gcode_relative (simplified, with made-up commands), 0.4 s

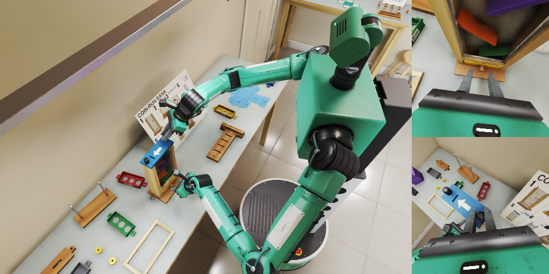R 666 119 1102, 55 26 -79, 42 -91 0, 19. L 618 206 847, 64 -23 -74, -35 -94 -1, 36. Base. Camera 365 753 1936, 12 -61 -78, -98 -19 -1

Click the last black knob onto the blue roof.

T1 G91 G1 X-0.3 Y0.7 Z-7.4 A-0.5 B-0.1 C0.0 S0.4
